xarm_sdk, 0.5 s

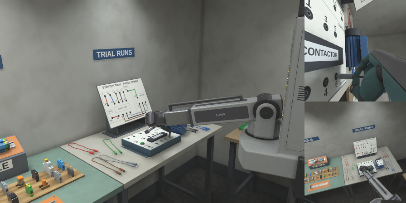R 571 -159 85, -57 -41 -71, 38 -90 22, 0, tips 16 41 103, 20 52 102, 7 33 70, -8 29 64, -17 30 57. Base. Camera 69 1204 667, 41 -88 -26, -91 -42 -1
arm.set_servo_cartesian([570.7, -159.3, 85.1, 163.0, 41.8, 11.3])
arm.set_gripper_position(0)
arm.move_thumb(16.2, 41.1, 102.7)
arm.move_index(20.1, 52.0, 102.3)
arm.move_middle(6.9, 32.8, 70.1)
arm.move_ring(-7.7, 28.8, 63.9)
arm.move_little(-17.2, 30.5, 57.0)
base.move(0.0, 0.0, 0.0)

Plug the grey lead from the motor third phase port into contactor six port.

arm.set_servo_cartesian([571.1, -159.2, 79.8, 163.0, 41.4, 11.7])
arm.set_gripper_position(2)
arm.move_thumb(18.8, 46.0, 100.4)
arm.move_index(21.2, 45.7, 98.4)
arm.move_middle(6.9, 32.1, 70.6)
arm.move_ring(-8.0, 29.0, 62.7)
arm.move_little(-16.2, 30.6, 57.5)
base.move(0.0, 0.1, 0.0)
